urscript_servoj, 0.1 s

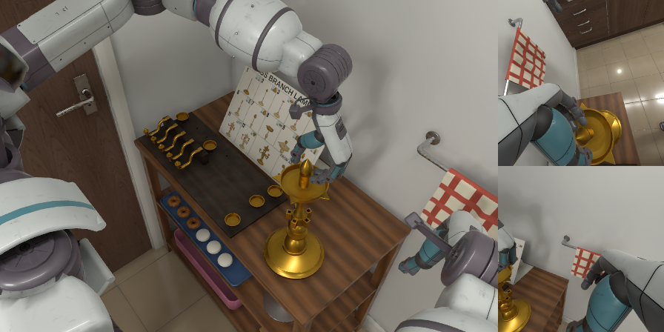R joints 95 96 -76 111 102 -54 19, 565 -504 445, 0 36 -93, 100 2 1, 43, tips 21 15 153, 22 101 155, 9 55 93. L joints 119 7 -104 87 104 -70 9, 605 -191 382, -17 43 -89, -33 82 46, 40, tips 21 -28 153, 34 -88 154, 9 -88 154. Torso joints 539. Base. Camera 61 -608 1117, 44 51 -74, 76 -65 0
servoj([1.6619, 1.6709, -1.3213, 1.9434, 1.7751, -0.9412, 0.3299]) # right
rq_move(163) # right
set_thumb([0.021, 0.015, 0.153]) # right
set_index([0.022, 0.101, 0.155]) # right
set_middle([0.009, 0.055, 0.093]) # right
servoj([2.0695, 0.1197, -1.8128, 1.5254, 1.8153, -1.2173, 0.1599]) # left
rq_move(170) # left
set_thumb([0.021, -0.028, 0.153]) # left
set_index([0.034, -0.088, 0.154]) # left
set_middle([0.009, -0.088, 0.154]) # left
set_torso([0.539])
set_base([0.000, 0.000, 0.0000])

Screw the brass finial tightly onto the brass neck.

servoj([1.6594, 1.6695, -1.3238, 1.9419, 1.7742, -0.9396, 0.3293]) # right
rq_move(165) # right
set_thumb([0.022, 0.015, 0.153]) # right
set_index([0.022, 0.102, 0.155]) # right
set_middle([0.009, 0.055, 0.092]) # right
servoj([2.1195, 0.1283, -1.8769, 1.5581, 1.7871, -1.1837, 0.6324]) # left
set_thumb([0.021, -0.027, 0.153]) # left
set_index([0.034, -0.088, 0.155]) # left
